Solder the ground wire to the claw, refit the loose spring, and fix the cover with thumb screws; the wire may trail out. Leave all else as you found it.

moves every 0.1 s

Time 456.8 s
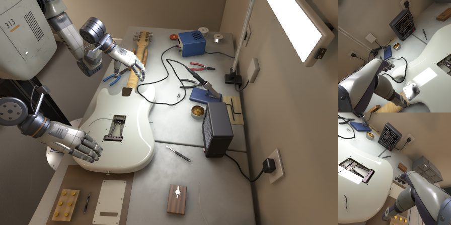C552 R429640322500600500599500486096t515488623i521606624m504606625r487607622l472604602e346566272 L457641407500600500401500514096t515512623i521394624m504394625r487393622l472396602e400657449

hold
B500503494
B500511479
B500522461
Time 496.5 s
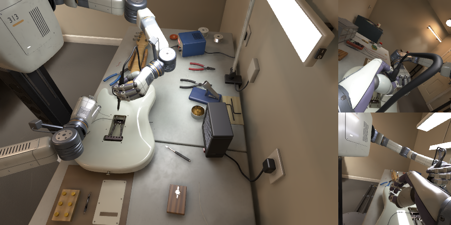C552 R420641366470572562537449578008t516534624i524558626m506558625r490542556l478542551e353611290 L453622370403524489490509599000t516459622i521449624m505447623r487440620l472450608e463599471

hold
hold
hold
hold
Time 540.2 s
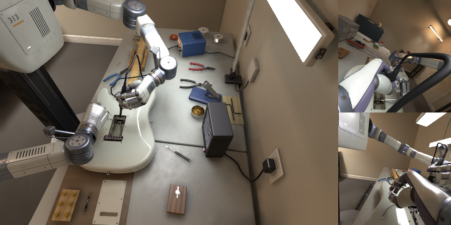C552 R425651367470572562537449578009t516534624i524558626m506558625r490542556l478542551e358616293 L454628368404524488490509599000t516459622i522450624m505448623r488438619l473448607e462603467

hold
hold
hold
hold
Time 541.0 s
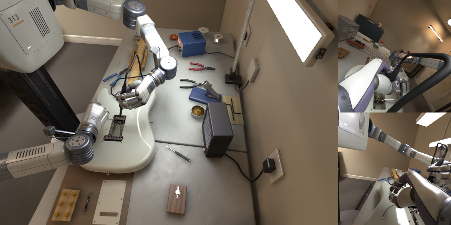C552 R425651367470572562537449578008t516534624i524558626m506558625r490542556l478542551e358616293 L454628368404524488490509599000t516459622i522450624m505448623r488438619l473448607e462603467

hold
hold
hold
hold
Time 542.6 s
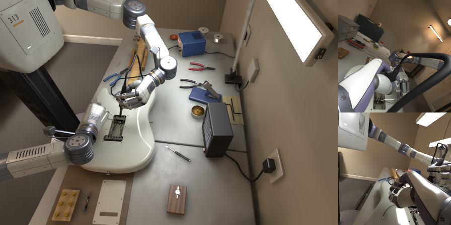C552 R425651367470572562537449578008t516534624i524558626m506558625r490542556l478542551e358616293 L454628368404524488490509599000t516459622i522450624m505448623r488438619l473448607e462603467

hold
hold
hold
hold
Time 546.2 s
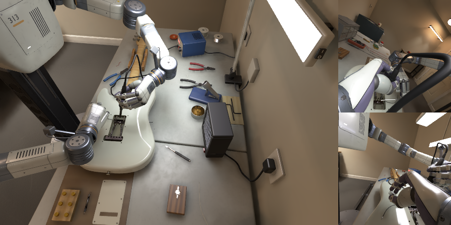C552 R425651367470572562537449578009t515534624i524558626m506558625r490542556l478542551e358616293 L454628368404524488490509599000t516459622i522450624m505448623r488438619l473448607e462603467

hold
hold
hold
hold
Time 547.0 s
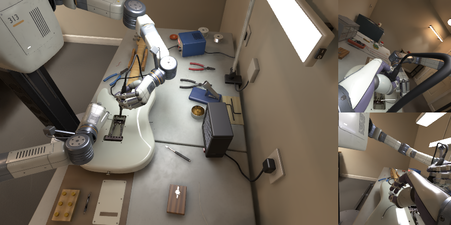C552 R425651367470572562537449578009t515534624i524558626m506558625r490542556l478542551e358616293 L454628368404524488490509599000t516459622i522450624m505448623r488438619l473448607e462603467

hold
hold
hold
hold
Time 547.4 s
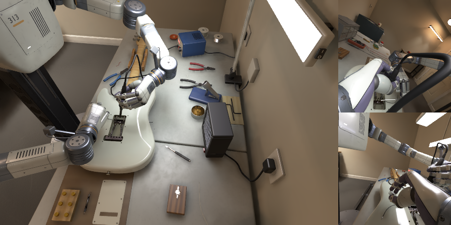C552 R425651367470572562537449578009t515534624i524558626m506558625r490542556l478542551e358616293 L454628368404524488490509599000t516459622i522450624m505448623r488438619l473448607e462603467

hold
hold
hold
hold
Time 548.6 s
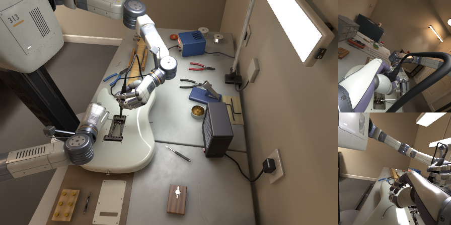C552 R425651367470572562537449578009t515534624i524558626m506558625r490542556l478542551e358616293 L454628368404524488490509599000t516459622i521450624m502448623r487439619l472448607e462603467

Lm502508495
Lt507468482i496524487m502506497l502501500
hold
Rt500511496i499493497m500496498 Li496525486m501507496l502502499
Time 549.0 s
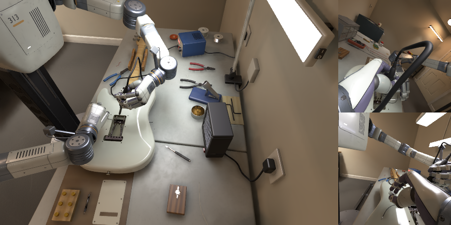C552 R425651367470572562537449578009t515534624i524558626m506558625r490542556l478542551e358616293 L454628368404524488490509599000t515455621i522449625m504450622r488440619l472448608e462603467

Lt506468481
hold
Li496526485
hold
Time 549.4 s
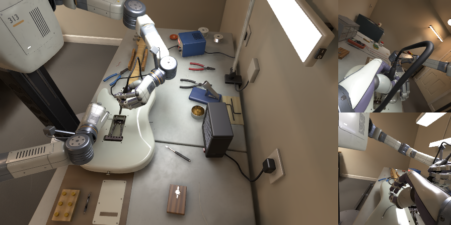C552 R425651367470572562537449578008t514534624i524557625m506558625r490542556l478542551e358616293 L454628368404524488490509599000t515455621i522449625m503450622r488441619l472449607e462603467

Lm501506497
hold
Li496527485
hold
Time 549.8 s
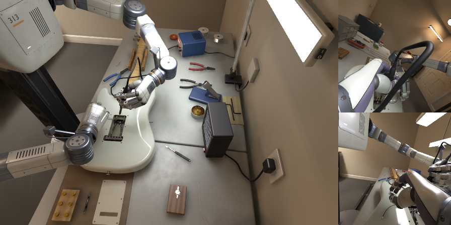C552 R425651367470572562537449578008t514534624i524557625m506558625r490542556l478542551e358616293 L454628368404524488490509599000t515455621i522449625m503450622r488441619l472449607e462603467

hold
Lt507467481i496527484
hold
hold
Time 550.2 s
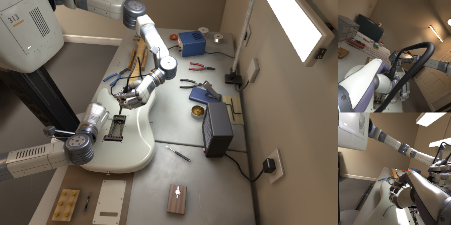C552 R425651367470572562537449578008t514534624i524557625m506558625r490542556l478542551e358616293 L454628368404524488490509599000t515455622i522450625m503450622r488441619l472449607e462603467

hold
hold
Rt502511497i499494498m500495498
Li496527484
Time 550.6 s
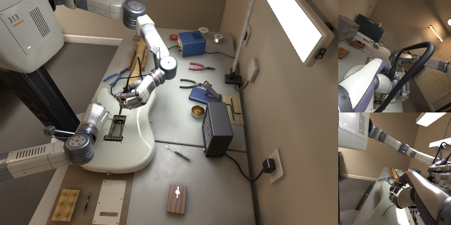C552 R425651367470572562537449578008t514534624i524557625m506558625r490542556l478542551e358616293 L454628368404524488490509599000t515456622i522450625m503450622r488441619l472449607e462603467

hold
hold
hold
hold
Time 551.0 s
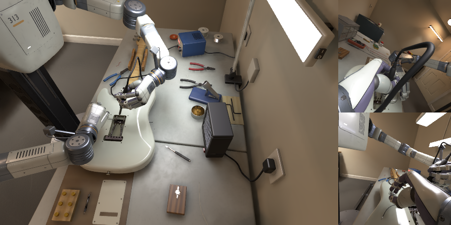C552 R425651367470572562537449578009t515534624i524557625m506558625r490542556l478542551e358616293 L454628368404524488490509599000t515456622i522450625m503450622r488441619l472449607e462603467

hold
hold
hold
Li496528484l502502500
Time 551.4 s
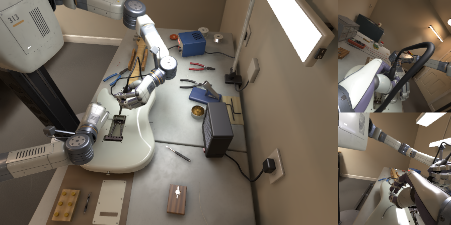C552 R425651367470572562537449578009t515534624i524557625m506558625r490542556l478542551e358616293 L454628368404524488490509599000t515456622i522450625m503450622r488441619l472449607e462603467

hold
hold
Lt508466480i496528483l502503499
hold
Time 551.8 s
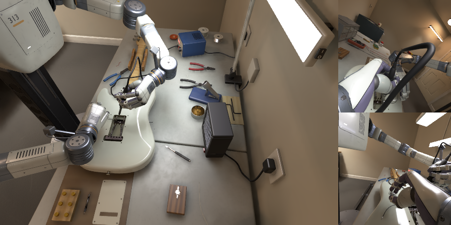C552 R425651367470572562537449578009t515534624i524557625m506558625r490542556l478542551e358616293 L454628368404524488490509599000t515456622i522450625m503450622r488441619l472450608e462603467

L500498501
Rt503511497m499494498 L500490505i496528483l502503499
L501479511
L503467520500499499500
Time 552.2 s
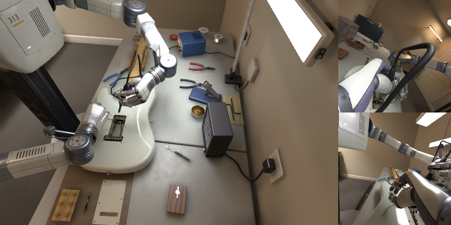C552 R425651367470572562537449578009t516534624i524557625m506557625r490542556l478542551e358616293 L455625369404524488490509599000t515456622i522450625m503450622r488441619l472451608e463601470

L505462529499498498500
L507466542498495497500
R500498501 L508478551496493495500
R500488500 L509488557495492494500
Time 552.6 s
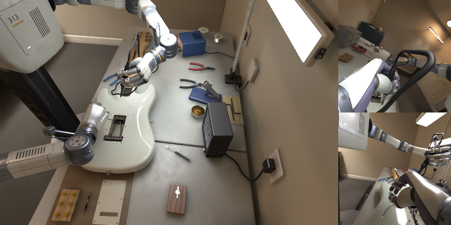C552 R425650367470572562538449578008t516534624i524557625m505557625r490542556l478542551e358616293 L457613383405527482485512598000t515456622i522450625m503450622r488441619l472451608e464594487

R501475501 L509492558494491493500
R507465504498504501500 L509494559494491493500
R515464509496508502500e506483494 L509495559494491492500
R525474515493513503500 L510495559494491492500
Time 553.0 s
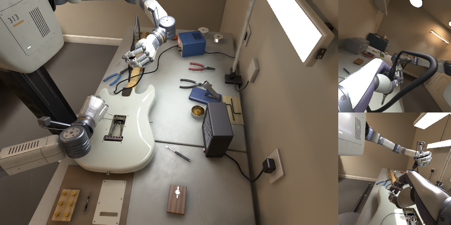C552 R428640368472574561541452577008t516534624i524557625m505557625r490542556l478542551e358612291 L461611404411534469475522594000t515456622i522450625m503450622r488441619l472451608e457592511

R531488519491517503500 L510496559494491493500
R533499521490519503500 L510496559494491493500i496529482r500503499l503503499
R534501521490519503500t501512496m500496498 L509495558495491493500
R534501521490519503500 L508495558495491493500
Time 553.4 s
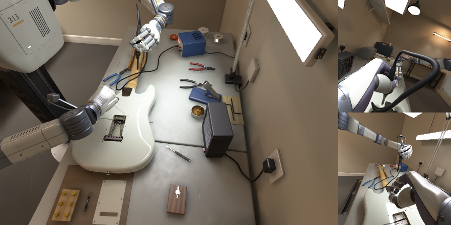C552 R440637375481580557560463571008t516534624i524557625m505557625r490542556l478542551e365609291 L465609425419539455466531589000t515456622i522450625m503450622r487441619l472451608e446591530

R534500522490519503500 L508495558494491493500
R534500521489519503500 L509496558494491493500
R534500522489519503500 L509495558494491493500
R534500522490519503500 L509496557495491493500
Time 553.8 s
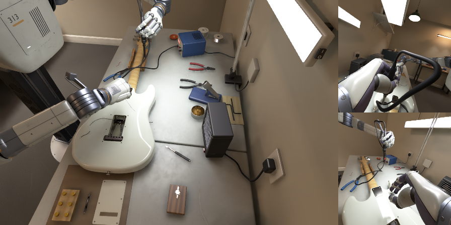C552 R453638382491587549577475559008t516534624i524557625m506557625r490542556l478542551e376604293 L469608446429542443459541581000t515456622i522450625m503450622r487441619l472451608e432588543

R534500521490519503500 L508495555495491493500
R535501521490520503500 L507496547496493494500
R535501521490520503500 L505497535496495495500
R535501522490520503500e542493527 L503499520
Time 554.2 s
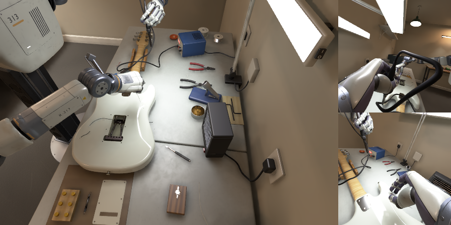C552 R466638390498592539590485541008t516534624i524557625m506557625r490542556l478542551e390600300 L472606464439544434455550574000t515456622i522450625m503450622r487441619l472451608e422585550

R536500521489520503500 L502500508499499499500m502505498r501504499
R536500522489520503500
R535500522490519503500
R535501522490519503500 Lm500506496
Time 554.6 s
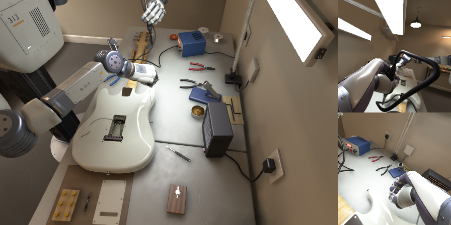C552 R480639397502596527598493519008t516534624i524557625m506557625r490542556l478542551e406598312 L473606466440544433455551573000t515456622i522450625m505451622r488442619l472451608e421585550

R535501522489519503500
R535501522489519503500
R536502523489519503500 Li496530481m500503499r500504499l503503499
R537505522490519503500
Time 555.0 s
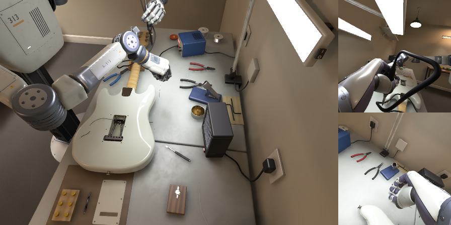C552 R494639405502599513600498495008t516534624i524557625m506557625r490542556l478542551e420595331 L473606466440544433455551573000t515456622i522450625m504451622r488442619l472452608e421585550

R536511522490518503500e526490564 Lm500504498
R534524520491516503500 Lm501506496
R530539516493512502500 Lm501504498r501505498l503503499
R524552511496507501500
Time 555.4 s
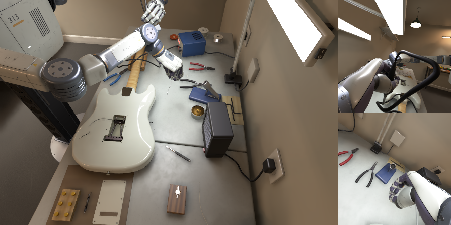C552 R506647412500600502597501475008t516534624i524557625m506557625r490542556l478542551e428595354 L473606466440544433455551573000t515456622i522450625m505451622r488442620l472452608e421585550

R518557506 Lm500506496r500504499
R512555503t500511497m500495498 Ll503503499
R509549501e495521521
R505539501e496516516 Lt507465479r501505498
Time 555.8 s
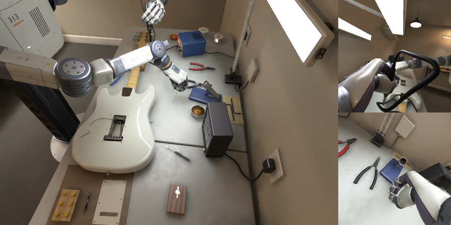C552 R512666413499600500596501472009t515534624i524557625m506558625r490542556l478542551e427604365 L473606466440544433455551573000t515456622i522450625m505452622r487443620l472453608e421584550

R502530501e496512511 Ll503502499
R500518500
hold
hold
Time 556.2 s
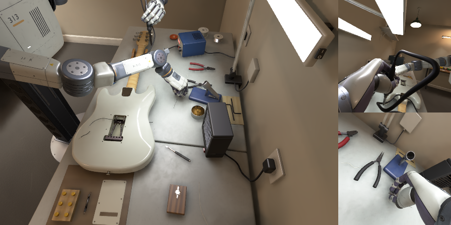C552 R513674414500600500596500472009t515534624i524557625m506558625r490542556l478542551e426607368 L473606466440544433455551573000t515456622i522450625m505452622r488443620l472453608e421585550

hold
R500501500
R500503500
R500505500
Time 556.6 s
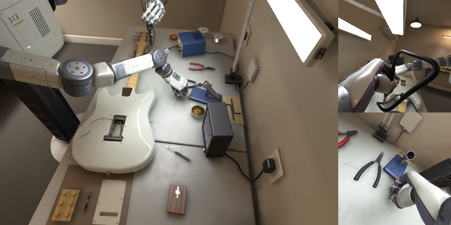C552 R513674413500600500596500472009t515534624i524557625m506558625r490542556l478542551e426607368 L473606466440544433455551573000t515456622i522450625m505452622r488443620l472453608e421585550

R499505500
R500505500
R500505500
R500500500
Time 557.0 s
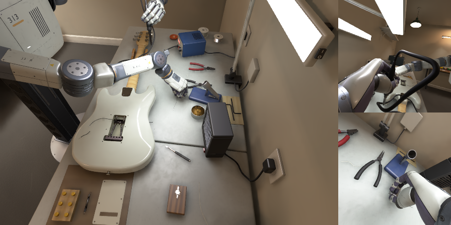C552 R513676414500600500596500472009t515534624i524557625m506557625r490542556l478542551e426608369 L473606466440544433455551573000t515456622i522450625m505452622r488443620l472453608e421585550

hold
hold
hold
Rt502512496
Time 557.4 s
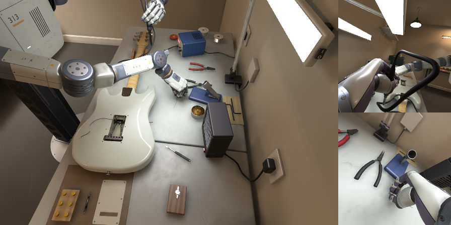C552 R513676414500600500596500472008t515534624i524557625m506557625r490542556l478542551e426608369 L473606466440544433455551573000t515456622i522450625m505452622r488443620l472453608e421585550

hold
Rt502510497i499495499 Ll504502499
Rt500504499i500498499m500498499
Rt500499500i500501500m500501500
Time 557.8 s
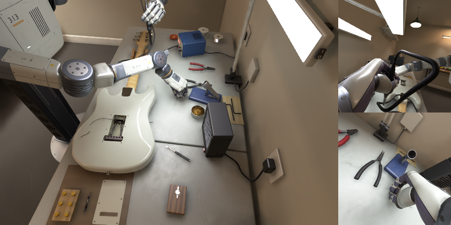C552 R513676414500600500596500472009t515533624i524557626m506557625r490542556l478542551e426608369 L473606466440544433455551573000t515456622i522450625m505452622r488443620l472453608e421585550

Rt500497500i500503500m500503500
Rt500496500i500505500m500505500
Rt500492500i500510500m500509500r500500503l500499503
Rt500495500i500508500m500507500r500499504
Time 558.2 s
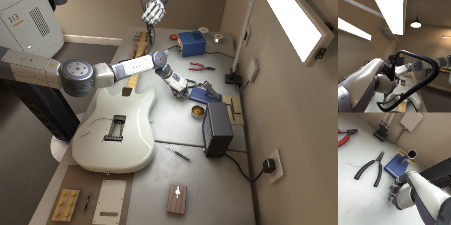C552 R513676414500600500596500472020t515529624i524563625m506563625r490542557l478542551e426608369 L473606466440544433455551573000t515456622i522450625m505452622r488443620l472453608e421585550

Ri500504500r500498507l501498506 Ll503503498
hold
Rr500500503l500500503
Rr500500502l500500502
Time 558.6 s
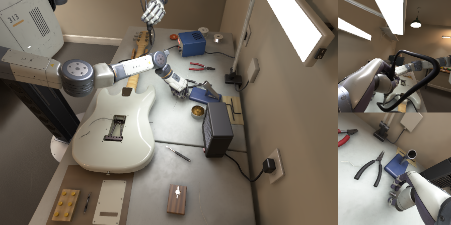C552 R513676414500600500596500472027t515526624i524567625m506567625r490541563l479540557e426608369 L473606466440544433455551573000t515456622i522450625m505452622r488443620l472453608e421585550

Rt500501500r500500502l500500502
Ll504502499
Rr500500501
Rr500500501l500499501
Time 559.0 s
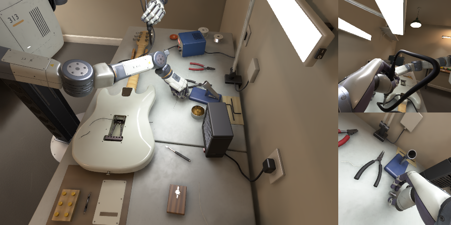C552 R513676414500600500596500472026t515526624i524567625m506567625r490541565l479540559e426608369 L473606466440544433455551573000t515456622i522450625m505452622r488443620l472453608e421585550

hold
hold
R500489500
R500478500
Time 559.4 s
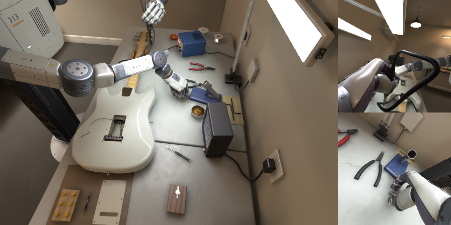C552 R513675414500600500596500472026t515527624i524567625m506567625r490540566l478539560e426608368 L473606466440544433455551573000t515456622i522450625m505452622r488443620l472453608e421585550

R499468499
R496464497
R492456494
R489449491e504475471
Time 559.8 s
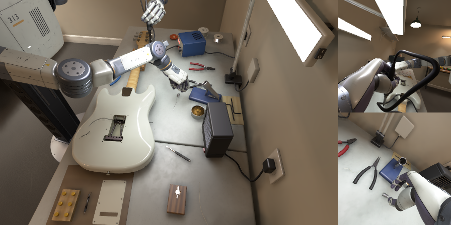C552 R511662413500600500596500472026t515527624i524567625m506567625r490540566l478539560e427602362 L473606466440544433455551573000t515456622i522450625m505452622r488443620l472453608e421585550

R485445489500499500500e503472468
R482446487500496500500e501472466
R476454484500490500500
R471464481500484501500 L501500499
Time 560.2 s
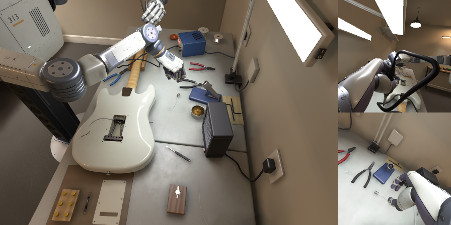C552 R505642408501600500597499477026t515527624i524567625m506567625r490540566l478539560e427593349 L473606466440544433455551573000t515456622i522450625m505452622r488443620l472453608e421584550

R468480480500480501500 L504502494499497498500
R469492481500479501500 L509504488497494495500
R471500482500478500500 L515506482495490491500
R471501483500478500500 L520508477494488489500
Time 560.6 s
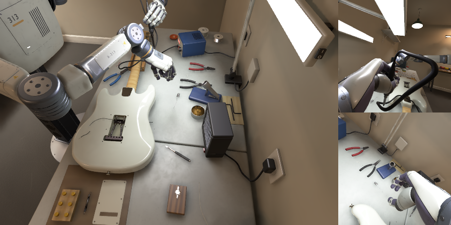C552 R493637401500600500600500503026t515527624i524567625m506567625r490540566l478539560e421591331 L476608462447544428453556569000t515456622i522450625m505452622r488443620l472453608e422585550

R471502483500479500500 L522509473493486488500
R471501483500479501500e478498464 L522510471493486488500
R471501482500479501500 L522509472493486488500
R472501482500478501500 L523510472493486488500
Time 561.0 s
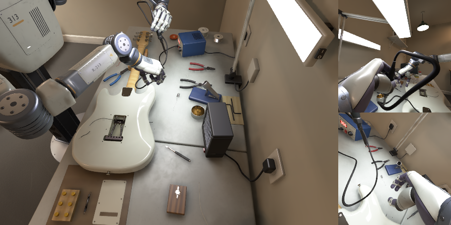C552 R482637395500600500595500530026t515527624i524567625m506567625r490540566l478539560e413591318 L485611451467544416452569555000t515456622i522450625m505452622r488443620l472453608e426589547

R471502483500478500500 L523510472493485487500
R471501483500478500500 L522510471493485487500
R471501483500479500500 L522510471492485487500l505502499
R471500483500479501500 L522511471492486488500
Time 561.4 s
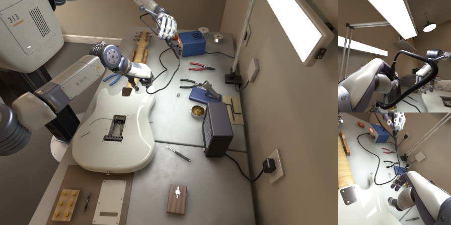C552 R471638389501600500583500555026t515527624i524567625m506567625r490540566l478539560e403592308 L494615440490539408455581539000t515456622i522450625m505452622r488443620l472453608e430596543

R471501483500479501500 L524514470493486488500
R472501482500478500500 L526517468494487489500l504502498
R471502482500478500500 L527523466495490492500
R472501483500478500500 L526527467497494495500
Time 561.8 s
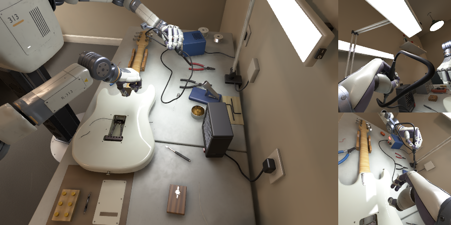C552 R461638383501600500565500576026t515527624i524567625m506567625r490540566l478539560e394592300 L504620428510531405461589525000t515456622i522450625m505452622r488443620l472453608e436609534

R471501483500479501500e477498484 L522526472l504501499
R471501483500479500500e478498486 L516521479
R471501482500479500500 L509511488e509505486
R471500483500478500500 L503504495t506467482i496529483r500503499
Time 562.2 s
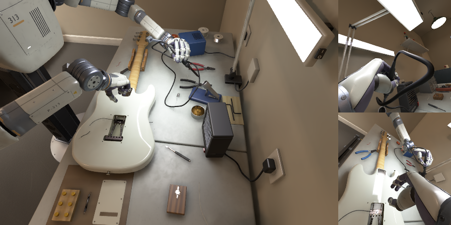C552 R450639376501600500542500591026t515527624i524567625m506567625r490540566l478539560e385591294 L511629419513529405463590523000t515456622i522450625m505452622r488443620l473453608e441616523

R471500483500478501500 Lt505474488i497525486m500502499
R472501483500479501500 Lt505477490i497524487r500502499l503501499
R475501485500481500500 Lt505476489
R480501487500484500500
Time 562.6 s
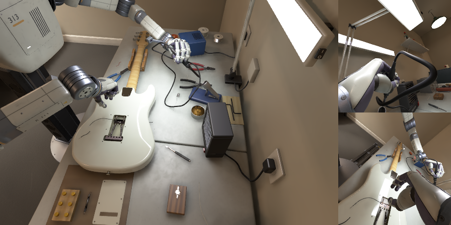C552 R439639370500600500516500599026t515527624i524567625m506567625r490540566l478539560e378592291 L511629419513529405463590523000t515458623i521450625m505452622r487443620l473453607e441616523

R487501493500490500500
hold
Ll503500500
hold
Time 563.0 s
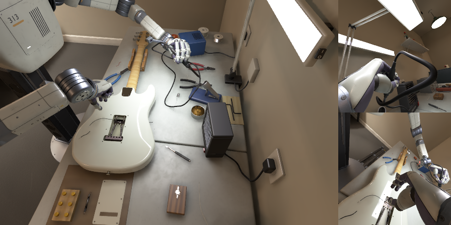C552 R436639369501600500507500600026t515527624i524567625m506567625r490540566l478539560e376592291 L511629419513529405463590523000t515458623i521450625m505452622r487443620l473452607e441616523

hold
Ll502501499
L499499501501500503500
L497497502503500508500
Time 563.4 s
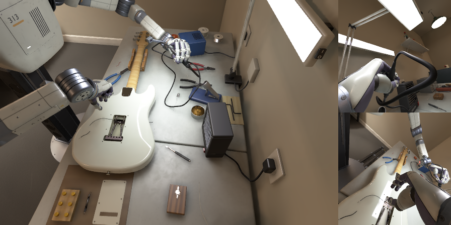C552 R436639369500600500508500600026t515527624i524567625m506567625r490540566l478539560e376592291 L511629419512530405462589523000t515458623i521450625m505452622r487443620l473452607e441615523

L495495503506500514500l502500500
L494494503508500518500
L493494503508500519500t505473487i497525486
L494494502508500519500t506469483i497527484m500504497r501503499l501501500
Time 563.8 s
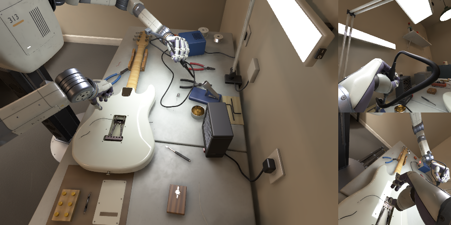C552 R436639369500600500508500600026t515527624i524567625m506567625r490540566l478539560e376592291 L508627420505540408445577531000t515458623i521450625m505452622r487443620l473452607e440608529

L495495502507500515500t507465480i497529482m500505497r501504499
Lt508463478i497530481m500506496
L499499501502500503500l502502499
Lr500505498
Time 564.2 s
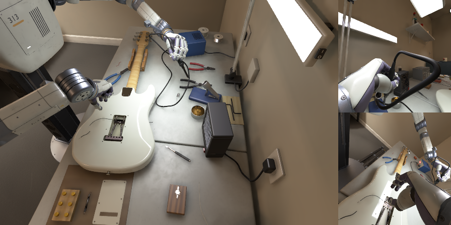C552 R436639369500600500508500600026t515527624i524567625m506567625r490540566l478539560e376592291 L507626421500546411435567535000t515457622i521451625m505452622r488443620l472453608e441602531

hold
Li497530481
L499498500m500505497
L498490501500500501500
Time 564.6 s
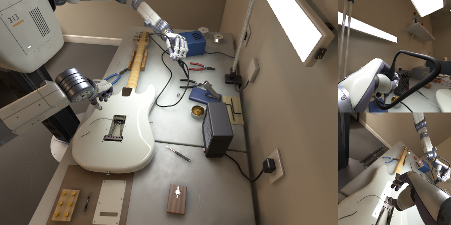C552 R436639369500600500508500600026t515527624i524567625m506567625r490540566l478539560e376592291 L507626421499546411435567535000t515457622i521451625m505452622r487444620l472453607e441602531

L497480502501500503500
L495468503502500505500l502501500
L493460503503500506500
L492456503503500506500
